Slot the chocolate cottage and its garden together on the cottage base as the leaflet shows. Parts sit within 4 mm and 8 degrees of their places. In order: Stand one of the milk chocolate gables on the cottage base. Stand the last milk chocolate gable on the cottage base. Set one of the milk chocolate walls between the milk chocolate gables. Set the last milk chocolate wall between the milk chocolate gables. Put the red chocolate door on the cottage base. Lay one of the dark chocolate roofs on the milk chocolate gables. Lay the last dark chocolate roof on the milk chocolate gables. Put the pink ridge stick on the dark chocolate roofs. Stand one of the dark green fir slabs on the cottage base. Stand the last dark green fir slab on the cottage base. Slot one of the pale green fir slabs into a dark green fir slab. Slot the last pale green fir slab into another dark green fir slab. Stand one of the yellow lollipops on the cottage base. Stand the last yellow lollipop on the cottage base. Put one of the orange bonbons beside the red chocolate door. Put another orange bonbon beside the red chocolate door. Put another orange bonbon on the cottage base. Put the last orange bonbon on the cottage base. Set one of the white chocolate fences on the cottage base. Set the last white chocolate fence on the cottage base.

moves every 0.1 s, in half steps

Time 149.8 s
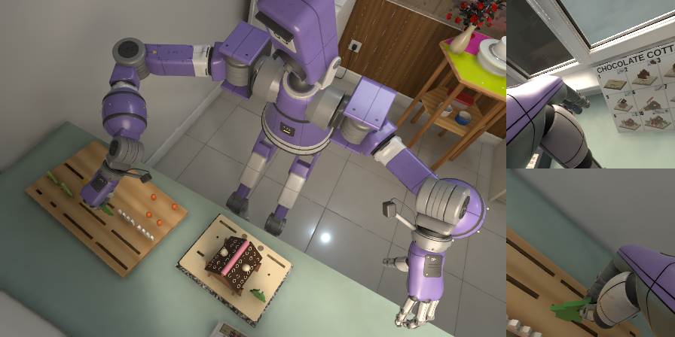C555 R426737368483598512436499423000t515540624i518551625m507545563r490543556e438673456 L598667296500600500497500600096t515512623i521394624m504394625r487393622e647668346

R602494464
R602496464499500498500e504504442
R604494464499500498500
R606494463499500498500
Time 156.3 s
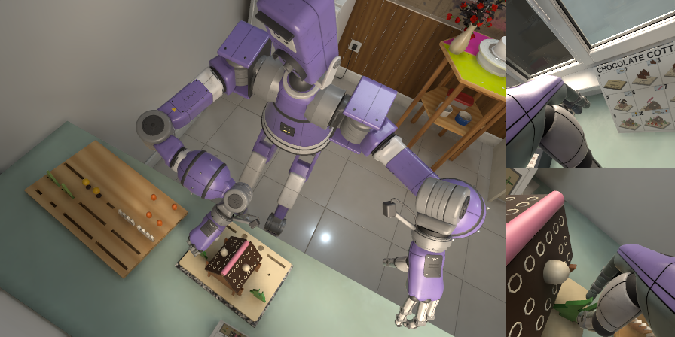C555 R498746344484598506434494425006t515532624i515563625m507543572r490541565e461687403 L598667296500600500497500600096t515512623i521394624m504394625r487393622e647668346

R500474500r500500501
R500474500
R500480500
R500488500
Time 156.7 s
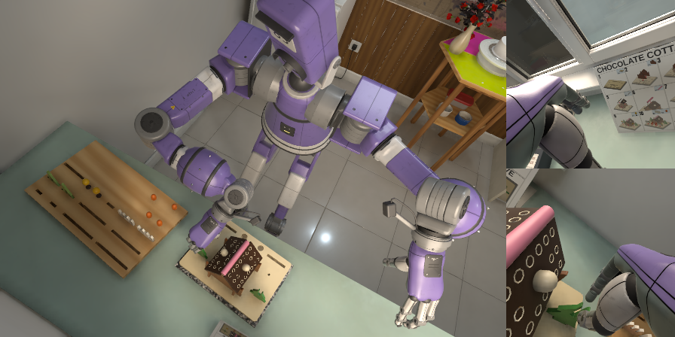C555 R498741344484598506434494425005t515532624i515562625m506543574r490541566e461685403 L598667296500600500497500600096t515512623i521394624m504394625r487393622e647668346

hold
hold
R489492505500504500500t500497500i500502500
R476486510499508498500
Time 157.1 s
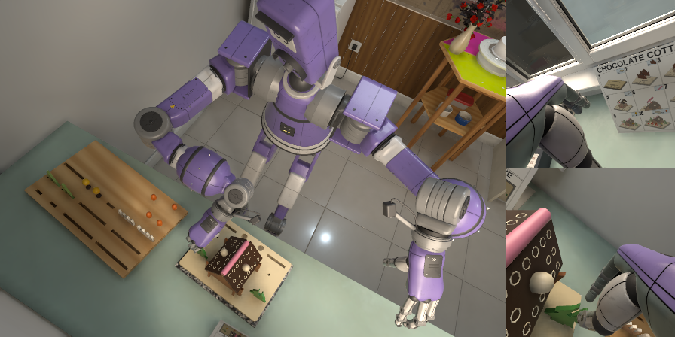C555 R497740344484598506433494426006t515532624i515562625m506543574r490541566e460685403 L598667296500600500497500600096t515512623i521394624m504394625r487393622e647668346

R456486520497514497500
R433490532496522495500m500500501e460490545
R418494538496528495500e454490558
R407498542495532493500e455494568
